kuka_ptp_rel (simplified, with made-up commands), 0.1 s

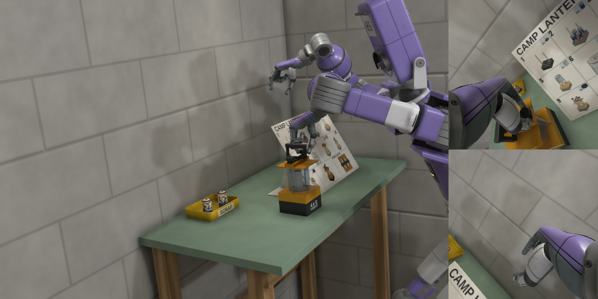R joints 113 79 -35 119 -115 98 -136, 465 -394 381, 32 -11 -94, 89 -30 34, 28, tips 16 17 124, 15 77 126, 6 44 74, -10 40 66. L joints 141 -1 -92 106 72 -85 80, 418 -151 198, 8 17 -98, -89 45 0, 11, tips 15 -27 124, 16 -63 124, 6 -44 72, -10 -40 63. Torso joints 388. Base. Camera 588 1597 643, 5 -97 -23, -99 -3 -11

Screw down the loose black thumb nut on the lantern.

R: PTP_REL {A1 -0.05, A2 0.06, A3 -0.01, A4 0.08, A5 0.02, A6 -0.04, A7 0.06}
R: GRIP(28.0)
L: PTP_REL {A1 -1.67, A2 3.29, A3 0.72, A4 1.18, A5 0.80, A6 6.28, A7 -11.85}
L: GRIP(0.0)
L: SET_index({index_x 0.2, index_y 1.1, index_z 0.3})
L: SET_middle({middle_x 0.0, middle_y 0.0, middle_z -0.9})
L: SET_ring({ring_x 0.0, ring_y 0.1, ring_z -1.1})
